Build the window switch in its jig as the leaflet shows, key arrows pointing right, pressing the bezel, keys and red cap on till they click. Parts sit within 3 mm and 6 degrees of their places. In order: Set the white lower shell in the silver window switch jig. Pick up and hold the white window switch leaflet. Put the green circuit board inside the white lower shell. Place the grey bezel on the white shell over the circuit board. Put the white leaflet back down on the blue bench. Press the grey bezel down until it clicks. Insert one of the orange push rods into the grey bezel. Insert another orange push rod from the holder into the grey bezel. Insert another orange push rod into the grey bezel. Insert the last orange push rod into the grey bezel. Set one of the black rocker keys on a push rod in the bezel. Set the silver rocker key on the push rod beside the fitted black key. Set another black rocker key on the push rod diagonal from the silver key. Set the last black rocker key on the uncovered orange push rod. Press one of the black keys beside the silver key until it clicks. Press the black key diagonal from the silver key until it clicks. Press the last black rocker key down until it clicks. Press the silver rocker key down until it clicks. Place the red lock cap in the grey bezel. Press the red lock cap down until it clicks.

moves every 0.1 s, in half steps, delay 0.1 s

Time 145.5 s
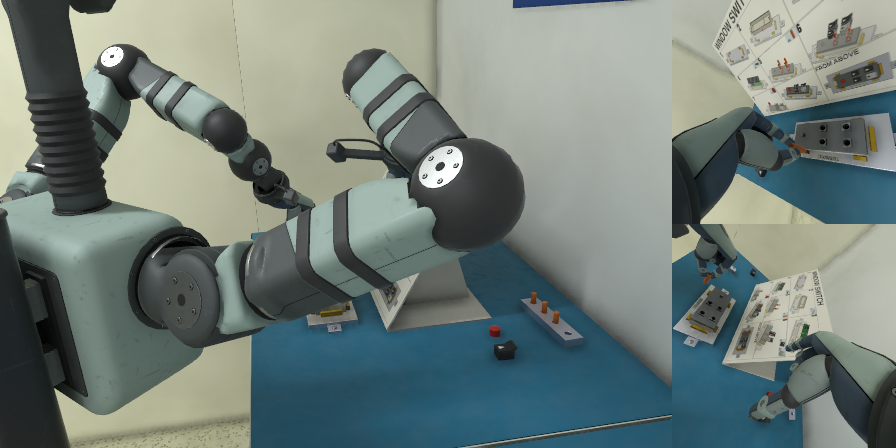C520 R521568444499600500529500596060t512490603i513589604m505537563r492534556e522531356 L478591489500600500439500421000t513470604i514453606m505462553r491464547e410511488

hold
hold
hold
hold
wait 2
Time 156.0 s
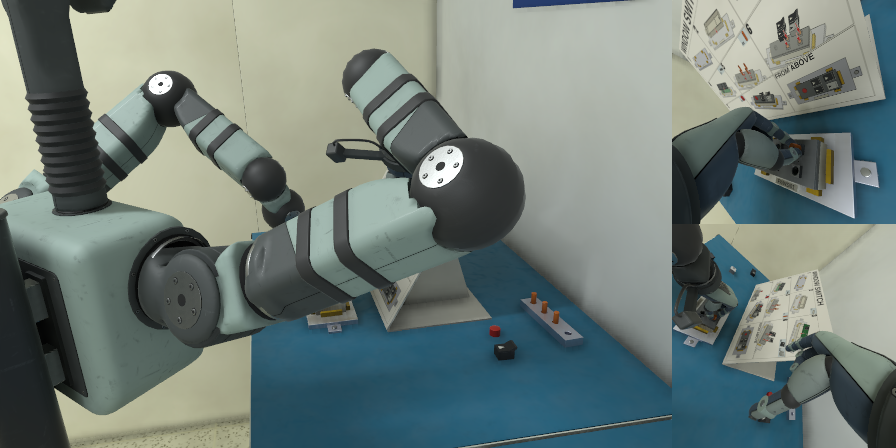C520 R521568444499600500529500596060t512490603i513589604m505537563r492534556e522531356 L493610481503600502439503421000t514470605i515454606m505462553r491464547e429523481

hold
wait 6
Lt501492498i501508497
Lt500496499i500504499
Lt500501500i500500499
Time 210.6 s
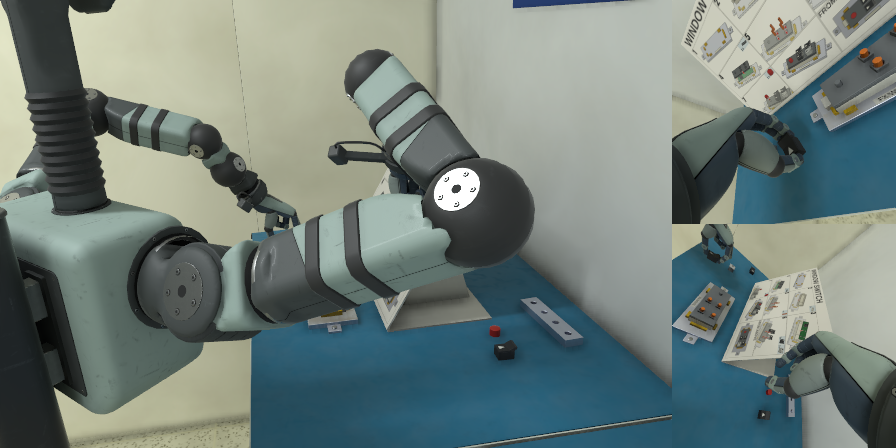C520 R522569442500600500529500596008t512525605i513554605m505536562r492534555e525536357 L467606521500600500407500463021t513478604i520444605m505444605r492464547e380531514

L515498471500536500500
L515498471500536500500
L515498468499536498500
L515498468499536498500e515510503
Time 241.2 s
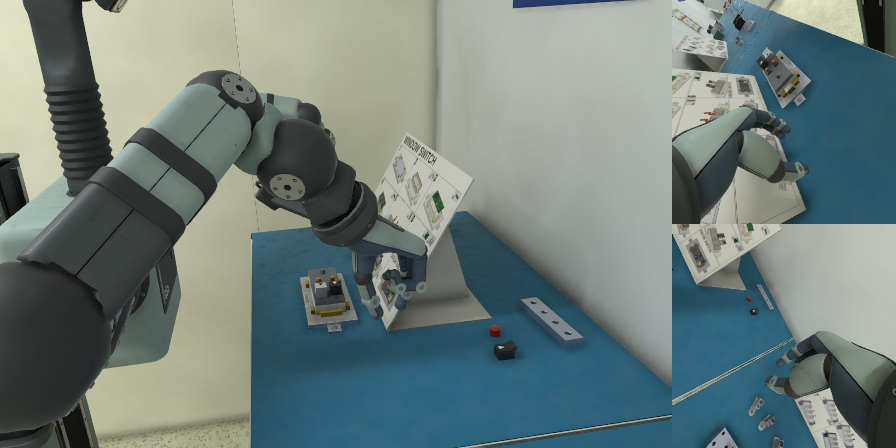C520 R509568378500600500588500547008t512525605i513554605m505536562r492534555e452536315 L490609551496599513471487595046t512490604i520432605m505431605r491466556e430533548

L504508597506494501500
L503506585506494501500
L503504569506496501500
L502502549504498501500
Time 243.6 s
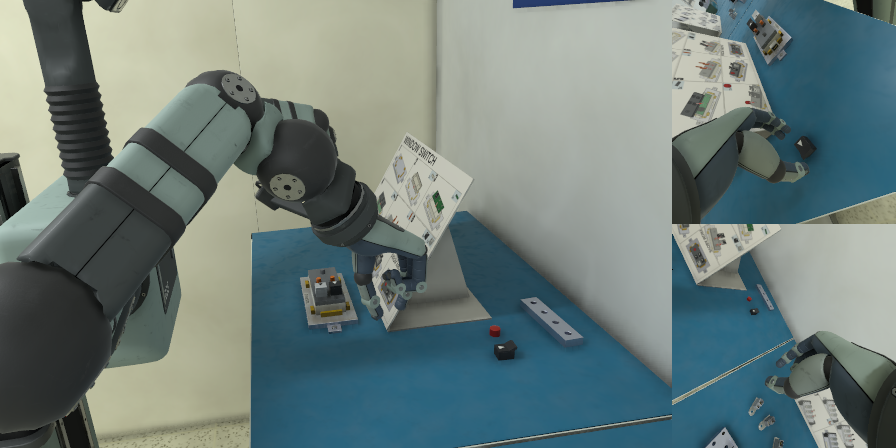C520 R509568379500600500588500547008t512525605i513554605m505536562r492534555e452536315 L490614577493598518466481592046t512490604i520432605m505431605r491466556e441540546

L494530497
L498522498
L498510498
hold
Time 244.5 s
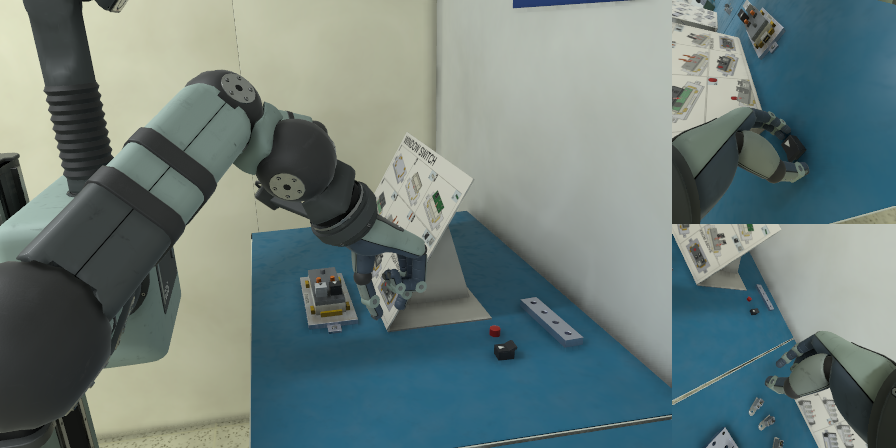C520 R509568379500600500588500547008t512525605i513554605m505536562r492534555e452536315 L490621577493598518466481592042t512488604i520434605m505433605r491466556e441542547

Lt500495500i500505500m500505500
Lt500496500i500505500m500505500
Lt500496500i500504500m500505500
Lt500496500i500504500m500505500
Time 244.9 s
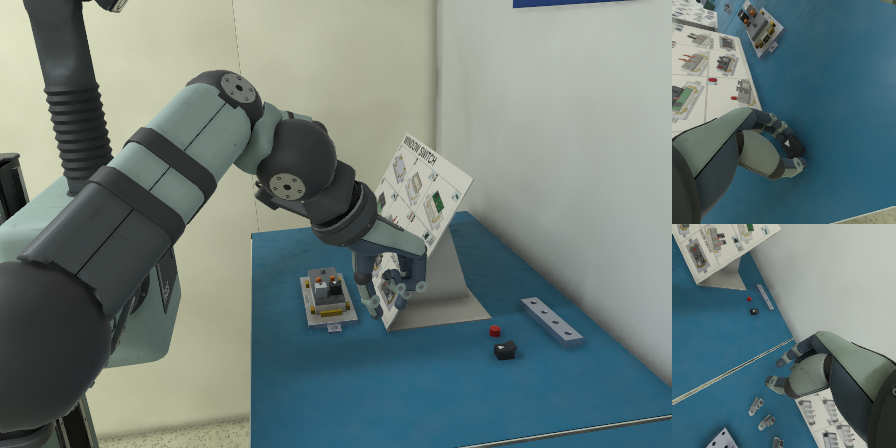C520 R509568379500600500588500547008t512525605i513554605m505536562r492534555e452536315 L490621577493598518466481592031t512483605i520439605m505439605r491466556e441542547

Lt500501500i500505500m500506500
Lt500498500i500501500m500502500
Lt501491498i500502499m500503498r500500499
Lt501484497i499503499m500504498r500500497
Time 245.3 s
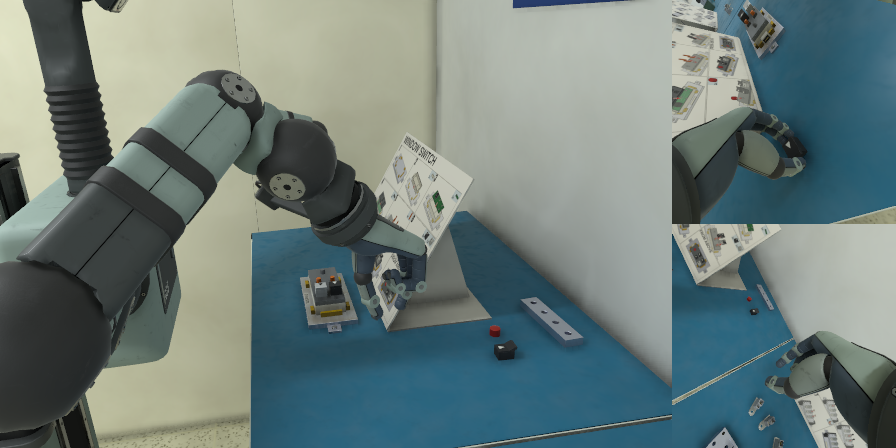C520 R509568379500600500588500547008t512525605i513554605m505536562r492534555e452536315 L490621577493598518466481592028t512484605i520443605m506443606r491466556e441542547

Lt501484496i499505498m499506497
Li499507498m499508497
Lr500500498
Li500508499r500500498
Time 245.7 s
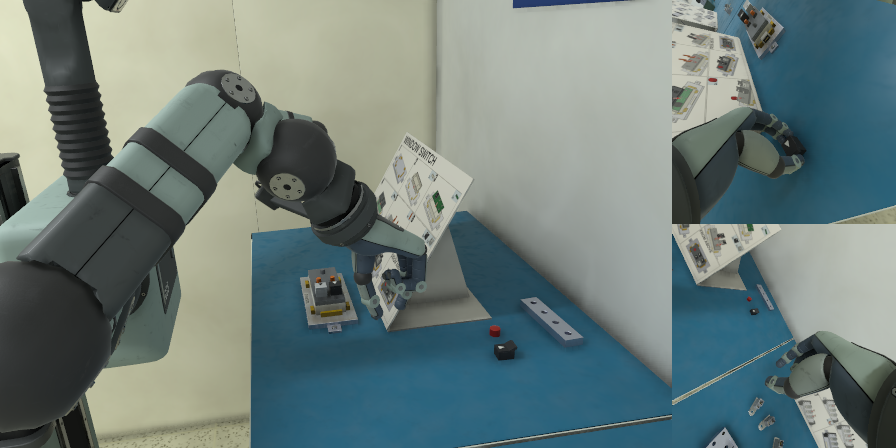C520 R509568379500600500588500547008t512525605i513554605m505536562r492534555e452536315 L490621577493598518466481592025t513479604i519442605m505442605r491466553e441542547

Lr500500498
Lr500500498
L498488500
L498470500i499507498r500499498
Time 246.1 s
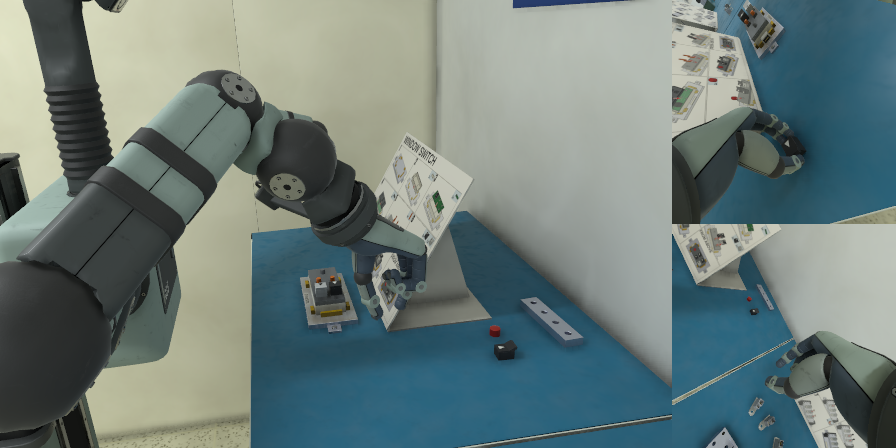C520 R509568379500600500588500547008t512525605i513554605m505536562r492534555e452536315 L490620577493598518466481592025t513479604i520442605m505442605r491466550e441542547

L499450492500498500500
L499434478500494498500
L498440471500484498500r500499498
L498462471500472500500
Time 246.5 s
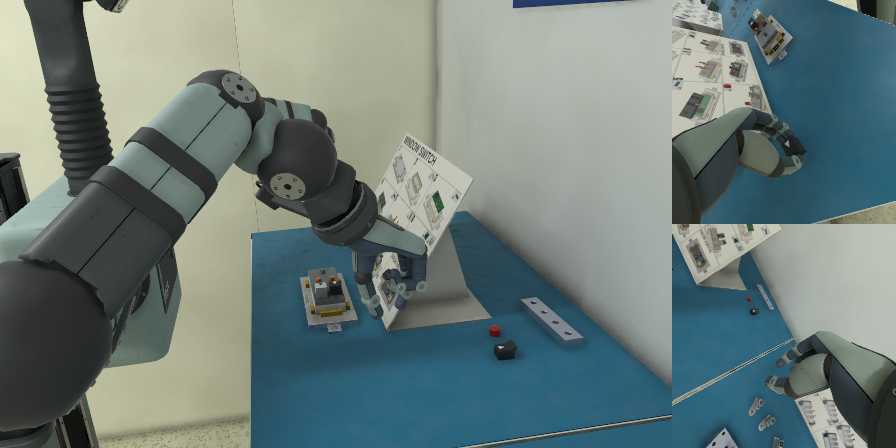C520 R509568379500600500588500547008t512525605i513554605m505536562r492534555e452536315 L490611575493598518464481591025t513480604i520442605m505442605r491465549e439536546

L500480472500464500500
L502488470500462500500
L500492466498462498500
L499494462498462498500
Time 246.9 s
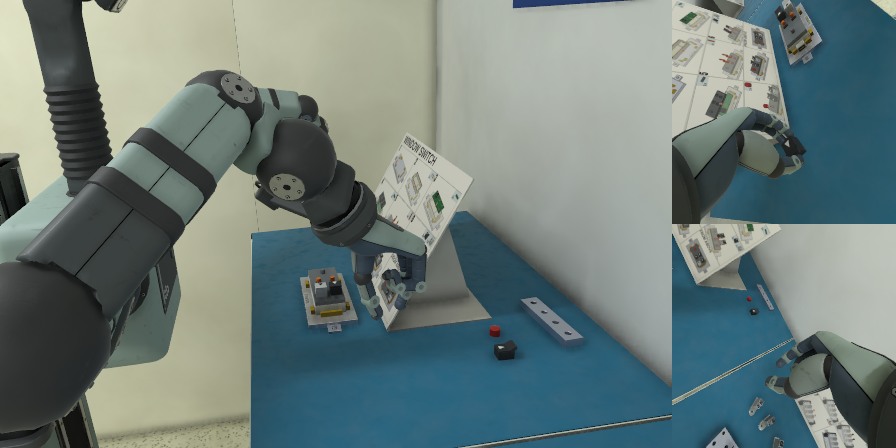C520 R509568379500600500588500547008t512525605i513554605m505536562r492534555e452536315 L490605568489598515440481577025t513480604i520442605m505442605r491464547e425534550

L499496462500462498500
L499496462500462500500
L501498460498462500500
L501498460498462498500e470534514
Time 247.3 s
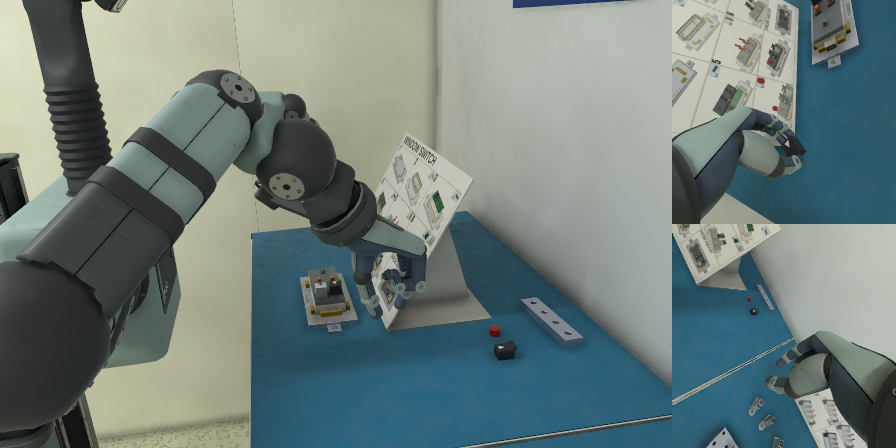C520 R509568379500600500588500547008t512525605i513554605m505536562r492534555e452536315 L490605559486598511420482557025t513480604i520442605m505442605r491464547e415539553

L499498460500462498500e476544515
L499498460500462500500e486542512
L499498460500462500500e493536509
L499498460500462498500e497530506
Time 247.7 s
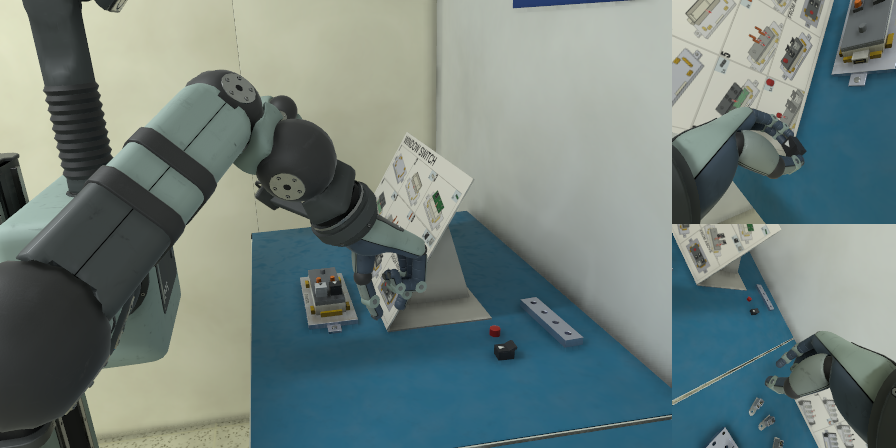C520 R509568379500600500588500547008t512525605i513554605m505536562r492534555e452536315 L491605551484599507408483535025t513480604i520442605m505442605r491464547e412546556

L499498460498462498500e499520504
L499498460498462500500e508506501
L499498460498462500500
L499498460500462498500
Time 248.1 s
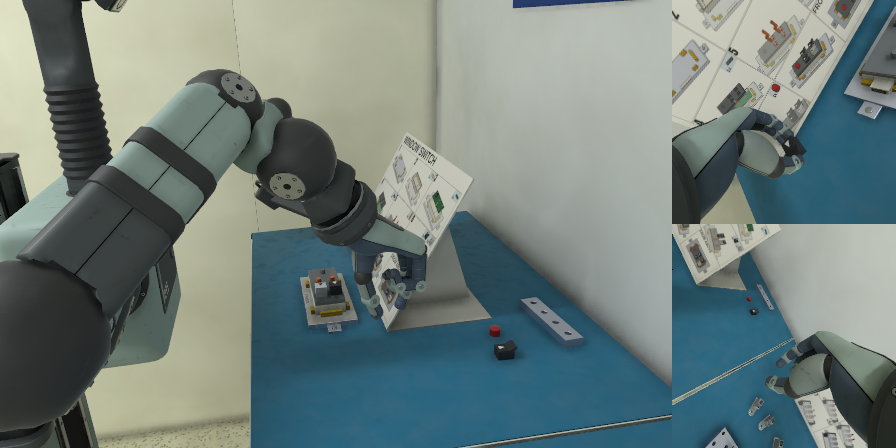C520 R509568379500600500588500547008t512525605i513554605m505536562r492534555e452536315 L491605542483599501401483503025t513480604i520442605m505442605r491464547e412550557

L499498460500462498500
L499498460498462500500
L499498460498462500500
L499498460500462500500
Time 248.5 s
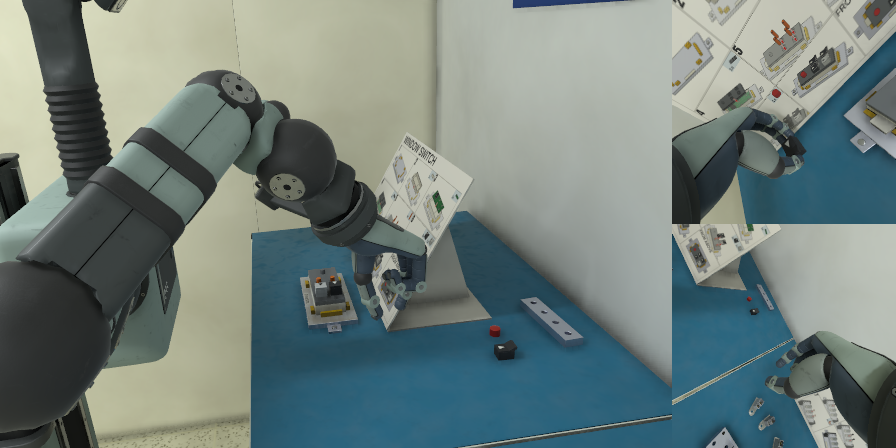C520 R509568378500600500588500547008t512525605i513554605m505536562r492534555e452536315 L491604534484599497404484479025t513480604i520442605m505442605r491464547e415545555

L499498460500462500500
L499498460500460498500
L499500460500460498500e552434456
L499498462500462500500e554428444
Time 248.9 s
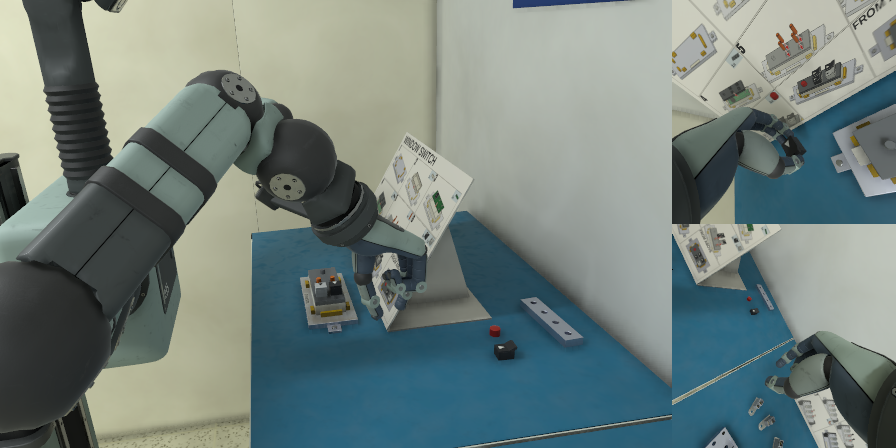C520 R509568378500600500588500547008t512525605i513554605m505536562r492534555e452536315 L491604525486599493414485452025t513480604i520442605m505442605r491464547e425534550

L497498461500462500500e555432436
L497498459500460500500e553438430
L499498460500460498500e553452430
L499498460500462498500e550456426
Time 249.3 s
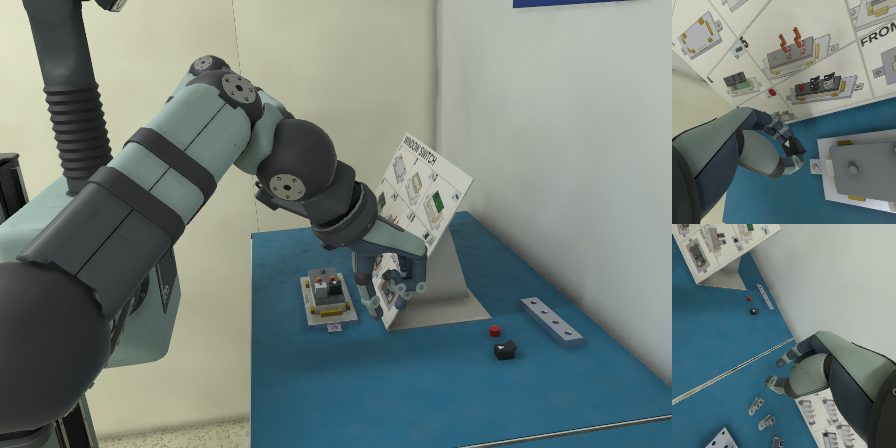C520 R509569378500600500588500547008t512525605i513554605m505536562r492534555e452536315 L492604515490599490434486426025t513480604i520442605m505442605r491464547e439516532

L499498462500462500500t500487497m500507498e546462423
L499498464500460500500
L499498462500462498500e539482432
L499498462502462498500e532480427
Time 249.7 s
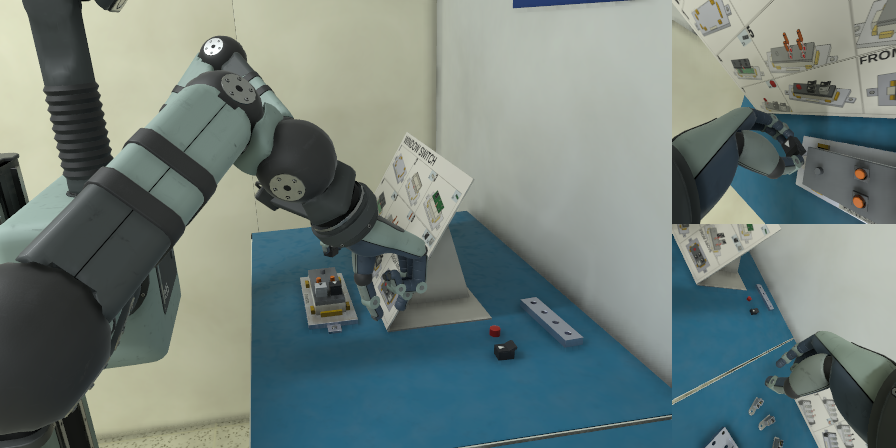C520 R509569378500600500588500547008t512525605i513554605m505536562r492534555e452535315 L492604507493599488458486410025t512480604i520442605m505442605r491464547e448510517

L499498462500462500500e531488433
L499498462500462500500
L499498464500462498500
L496500465500464498500e521500450
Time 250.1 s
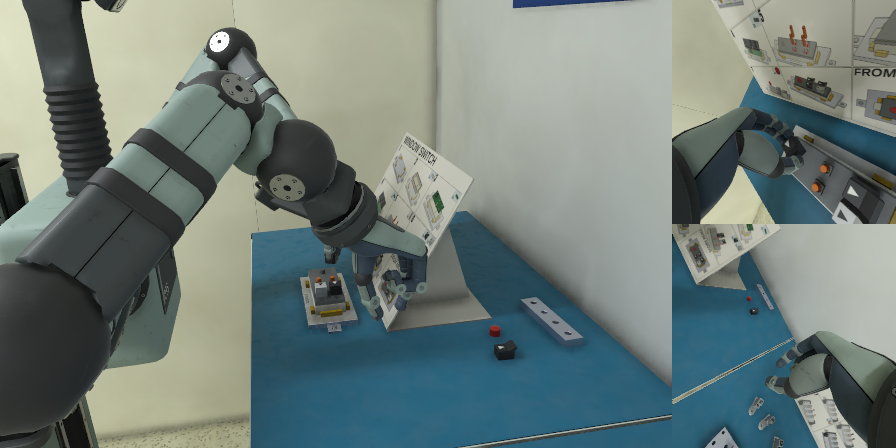C520 R509568378500600500588500547008t512525605i513554605m505536562r492534555e452535315 L492603498497599488485487402025t512480604i520443605m505442605r491464547e454508504

L498500469500468500500e518502456
L497498473500472500500e515502464
L499498480500480500500e508500467
L498498486500486500500e504498472
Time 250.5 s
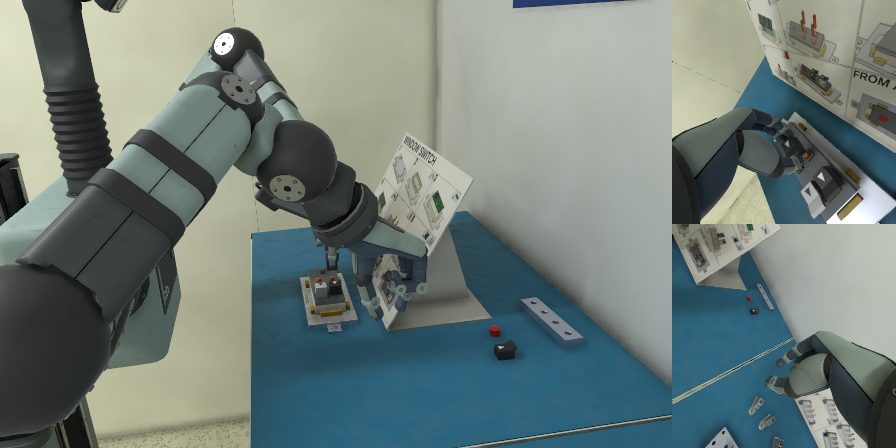C520 R509569378500600500588500547008t512525605i513554605m505536562r492534555e452536315 L493603491500599488507488401025t512480604i520443605m505442605r491464547e456508497

L497498494500492500500e502498482
L498500498500496500500
L498500502
hold
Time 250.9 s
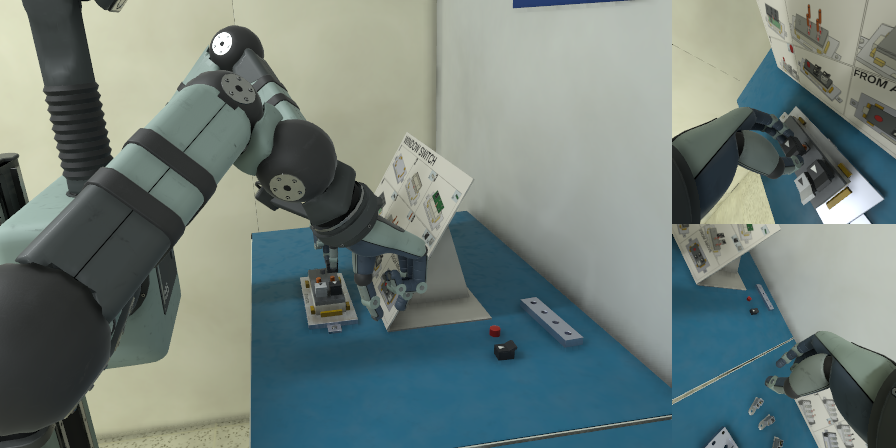C520 R509568378500600500588500547008t512525605i513554605m505536562r492534555e452535315 L493603489501599488514488402025t512480604i520443605m505442605r491464547e457507493

hold
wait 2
L498500504
L497500506
hold
